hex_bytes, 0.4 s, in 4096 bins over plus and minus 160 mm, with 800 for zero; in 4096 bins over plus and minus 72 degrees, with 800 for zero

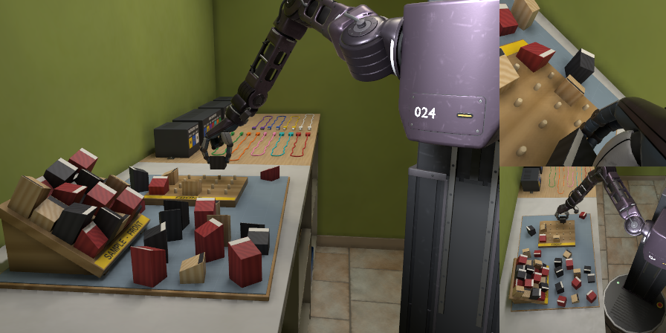R -94 307 1256, 0 100 0, -99 0 15, 34, tips 11 16 104, 20 62 105, 5 63 105, -9 36 47, -18 35 43. Base. Camera 393, -1 25 97, 100 2 0

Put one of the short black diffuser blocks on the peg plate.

7E37F6803800800800C308008008008008008008008008008008008008008008008208107FC
